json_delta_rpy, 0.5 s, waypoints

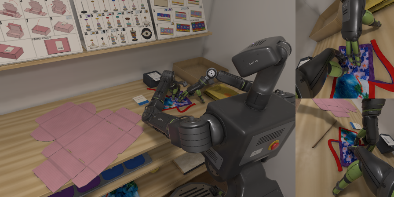R 487 -133 761, -20 6 -98, 48 88 -5, 96, tips 16 -28 116, 24 126 113, 5 133 117, -10 38 59, -21 38 55. L 569 -48 766, -2 4 -100, -54 84 4, 26, tips 15 -39 124, 21 -79 125, 4 -80 125, -10 -38 58, -21 -38 55. Base. Camera -291 546 1466, 75 -34 -57, -40 -91 2

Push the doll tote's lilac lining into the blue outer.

{"right": {"position": {"x": -0.4, "y": -0.3, "z": -3.1}, "rotation": {"roll": -0.8, "pitch": 0.5, "yaw": 0.0}, "thumb": {"thumb_x": 0.0, "thumb_y": -0.3, "thumb_z": -0.1}, "index": {"index_x": -0.5, "index_y": -0.1, "index_z": 0.1}, "middle": {"middle_x": -1.3, "middle_y": -1.6, "middle_z": 1.9}, "ring": {"ring_x": -0.2, "ring_y": -0.1, "ring_z": 0.1}, "little": {"little_x": 1.1, "little_y": -0.8, "little_z": 0.6}}, "left": {"position": {"x": -2.0, "y": 5.3, "z": 11.6}, "rotation": {"roll": 0.0, "pitch": 0.1, "yaw": -3.8}, "thumb": {"thumb_x": 0.0, "thumb_y": -0.1, "thumb_z": 0.0}, "index": {"index_x": 0.2, "index_y": -0.4, "index_z": 0.1}, "middle": {"middle_x": 0.0, "middle_y": -0.3, "middle_z": 0.9}, "ring": {"ring_x": -0.2, "ring_y": 0.1, "ring_z": 0.1}, "little": {"little_x": 1.1, "little_y": 0.7, "little_z": 0.7}}, "base": {"forward": -0.1, "left": -0.1, "turn_left": 0.0}}
